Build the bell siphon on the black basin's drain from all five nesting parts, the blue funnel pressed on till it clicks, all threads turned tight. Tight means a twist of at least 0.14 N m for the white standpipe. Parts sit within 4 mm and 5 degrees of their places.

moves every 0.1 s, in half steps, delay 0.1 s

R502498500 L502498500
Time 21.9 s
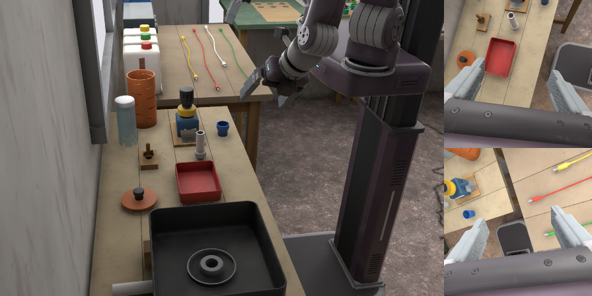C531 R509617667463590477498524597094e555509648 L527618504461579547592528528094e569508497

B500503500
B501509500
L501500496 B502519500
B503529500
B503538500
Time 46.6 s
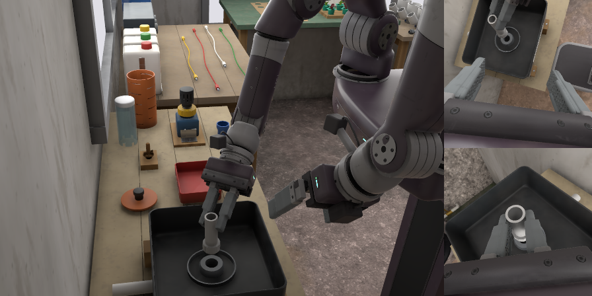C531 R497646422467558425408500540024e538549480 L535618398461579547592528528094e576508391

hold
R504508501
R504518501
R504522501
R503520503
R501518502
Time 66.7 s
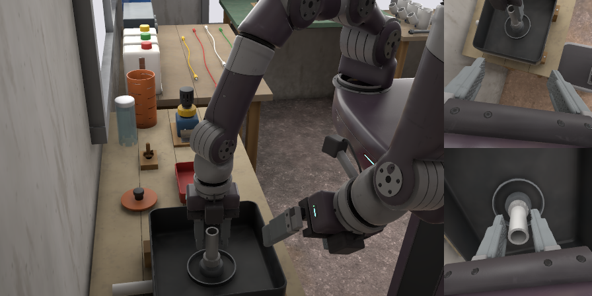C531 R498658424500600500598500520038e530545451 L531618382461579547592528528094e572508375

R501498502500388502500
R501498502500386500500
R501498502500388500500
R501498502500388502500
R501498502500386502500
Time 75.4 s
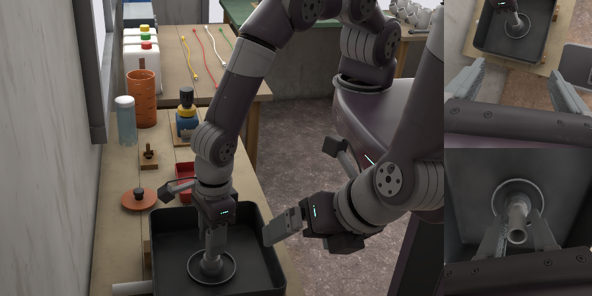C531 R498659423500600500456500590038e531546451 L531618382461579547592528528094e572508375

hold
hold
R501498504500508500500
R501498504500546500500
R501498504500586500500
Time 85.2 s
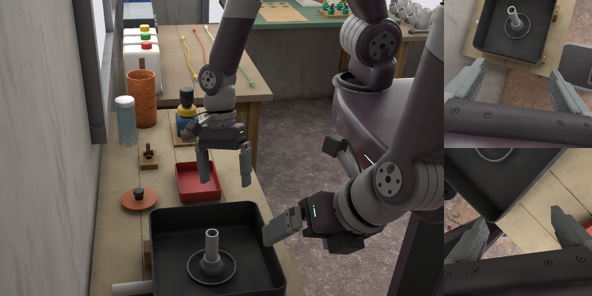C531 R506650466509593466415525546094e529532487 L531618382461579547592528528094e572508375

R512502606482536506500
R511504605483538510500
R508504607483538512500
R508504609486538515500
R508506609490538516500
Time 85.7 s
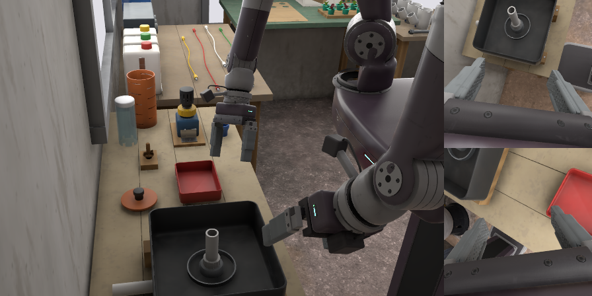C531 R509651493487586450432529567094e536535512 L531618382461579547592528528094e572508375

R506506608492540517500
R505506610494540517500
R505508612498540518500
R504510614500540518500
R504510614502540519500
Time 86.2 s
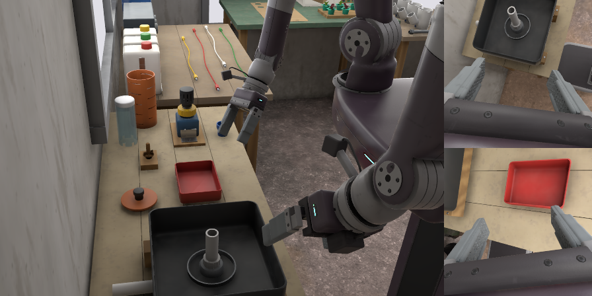C531 R510652522456578455455525586094e548541532 L531618382461579547592528528094e572508375

R506512616506540518500
R506512616509540516500
R506514616511542515500
R504516616511542513500
R504518616514540511500
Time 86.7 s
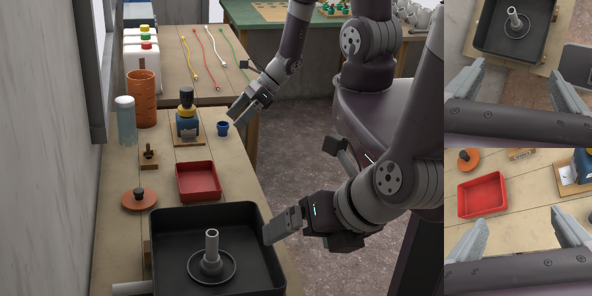C531 R512656552432571480486515598094e560548543 L531618383461579547592528528094e572508375

R503520610514538509500
R502520599513536507500
R501522584513532505500
R498524571512526503500
R494524554510522502500
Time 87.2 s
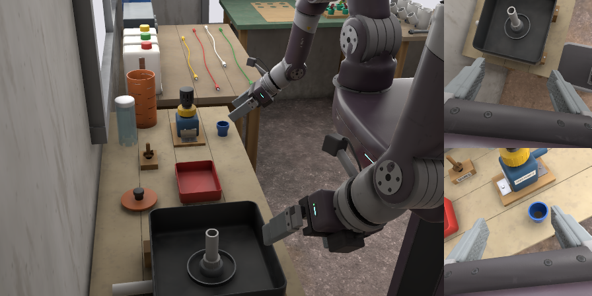C531 R513661577426566509516504599094e565558548 L531618383461579547592528528094e572508375

R491524537507518504500
R493518521506512501500
R496508507504506501500
hold
hold
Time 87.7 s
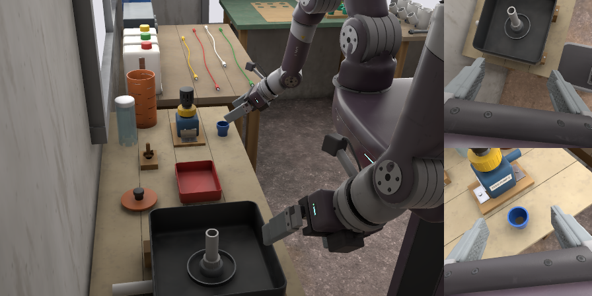C531 R512666584426564521527500596094e564564548 L531618383461579547592528528094e572508375

hold
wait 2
R499500498
R499500496
hold
hold
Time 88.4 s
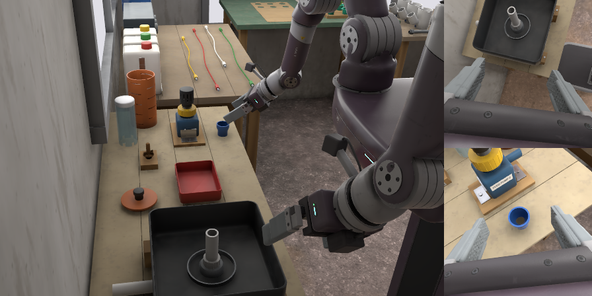C531 R511666584426564521527500596094e563565548 L531618383461579547592528528094e572508375

R500498500
R498500500500500500472
R492510500
R483524502
R477536503
R476540507
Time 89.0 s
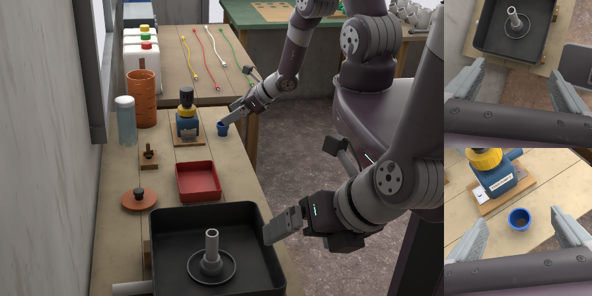C531 R509670584426564521527500596094e562567548 L531618383461579547592528528094e572508375

R478536505
R481530504
R485524503
R489516504
R496508501
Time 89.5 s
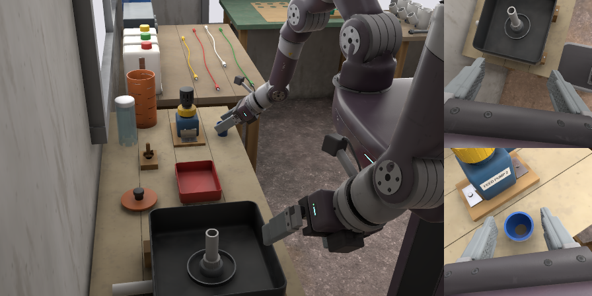C531 R503678586426564521527500596066e558577549 L531618383461579547592528528094e572508375

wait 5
R502498499
hold
hold
R502498500
hold
R502498499500500500460
R502498499500500500460
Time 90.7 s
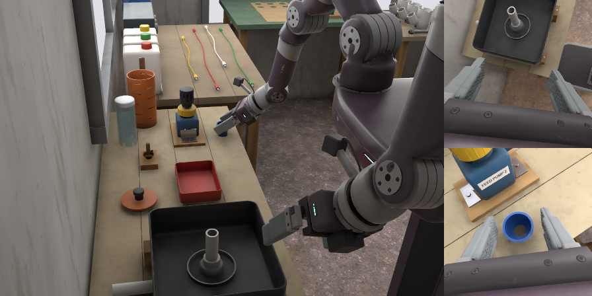C531 R503679586426564521527500596066e557578550 L531618383461579547592528528094e572508375

R500498498500500500460
R500498500500500500460
R500494498
R501480496500498500500
R501466486500496500500
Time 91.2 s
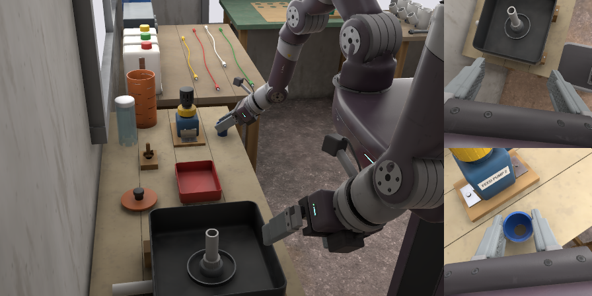C531 R503679586426565521527500596041e557578550 L531618383461579547592528528094e572508375

R499458461500490500500
R497456432500482500500
R496458409500476502500
R496458394500474502500
R495460388498472501500e489452469 Le502500500
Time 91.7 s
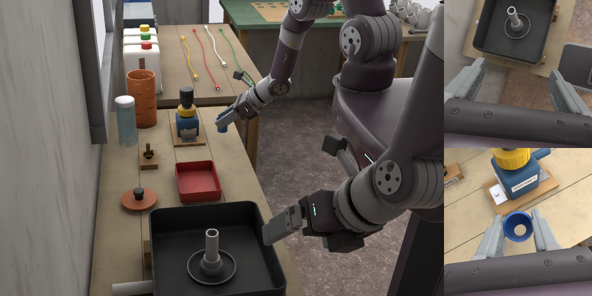C531 R502669574425565513517499599041e557567545 L531618383461579547592528528094e572508375

R494462386498472500500e481450477 Le504500501
R496464386498472500500e480456473 Le504500501
R496466386500472502500e481460469 Le504500501
R498466385498472501500e479464468 Le504500501
R496466384498472501500
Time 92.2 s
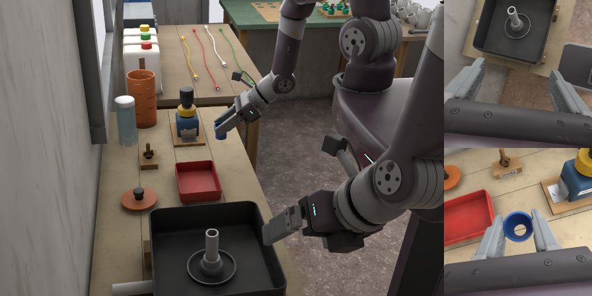C531 R501660545424565496494499600041e554555536 L531618383461579547592528528094e573508376

R496468384498472501500
R498468385500472502500
R498468383500470502500
R498470383498470500500
R498470385498472500500
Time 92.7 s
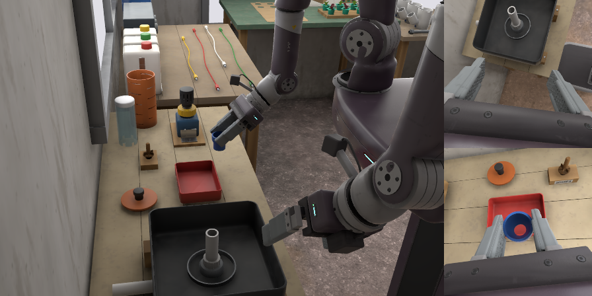C531 R499652515427565478470499596041e549546523 L531618382461579547592528528094e573508376

R498470387498472501500
R500470385498472501500
R500470385498472501500
R500472385498472500500
R500472385498472500500
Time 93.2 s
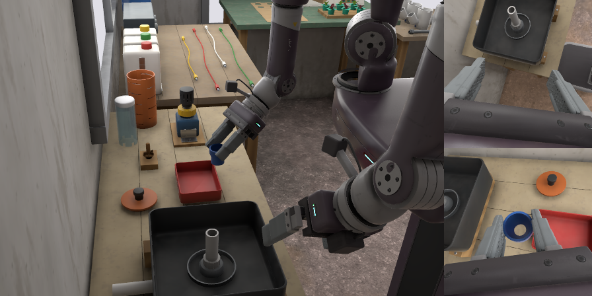C531 R498645486434565461449500586041e547539506 L531618382461579547592528528094e573508376

R500472385498472501500
R500474385498472501500
R500474387498472500500
R500474385498472500500
R500476387498474500500
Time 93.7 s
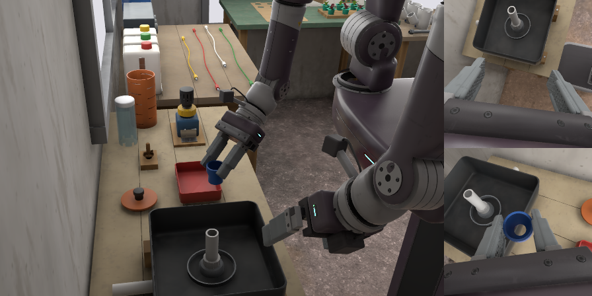C531 R498638456446565447430500571041e548535491 L531618382461579547592528528094e573508376

R501480391500474502500
R501482400500476502500
R500486410498478500500
R501492424498480500500
R502500437498484500500
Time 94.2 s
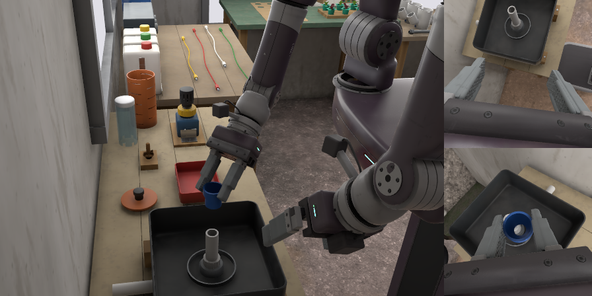C531 R497634430458565437417500555041e547534479 L531618382461579547592528528094e573508376

R501512461498490500500
R502522482
R501516496500498502500
hold
hold
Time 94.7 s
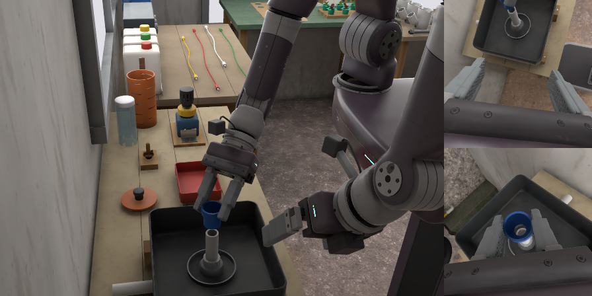C531 R497637420463564433412500548041e544538474 L531618382461579547592528528094e573508376

hold
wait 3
R503500505
hold
R501498502
hold
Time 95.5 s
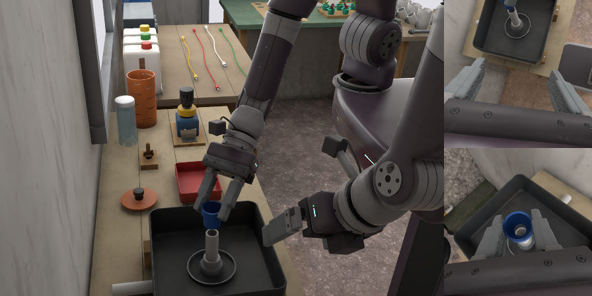C531 R497638421463564433412500548041e544538475 L531618382461579547592528528094e573508376

hold
R502508499
R503520497
R502526499
R501524502
R501518502
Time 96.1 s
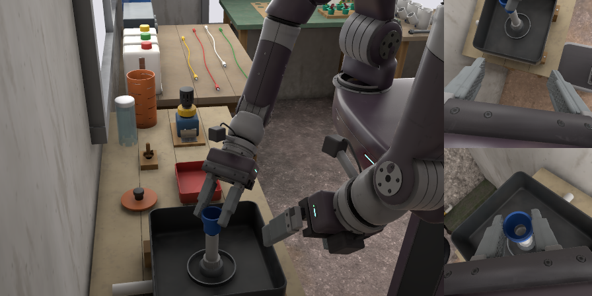C531 R497641420463565433412500548041e543541473 L531618382461579547592528528094e573508376

R503514503
R503512503
R503510503500500498500
R505510505
hold
